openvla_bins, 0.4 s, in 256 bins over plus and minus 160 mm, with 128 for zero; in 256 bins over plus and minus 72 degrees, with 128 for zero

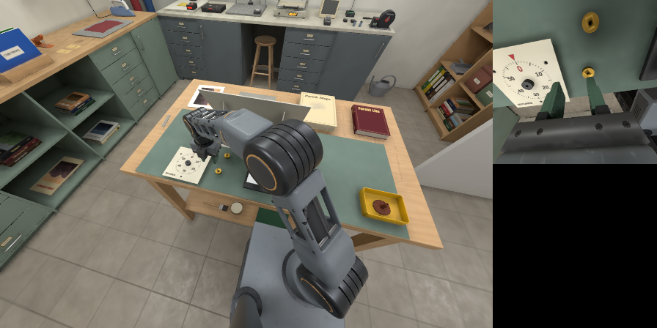R -146 -26 664, 1 56 83, 97 20 -15, 38. Camera 630, 0 -56 -83

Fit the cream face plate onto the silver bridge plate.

64 130 148 128 128 128 104
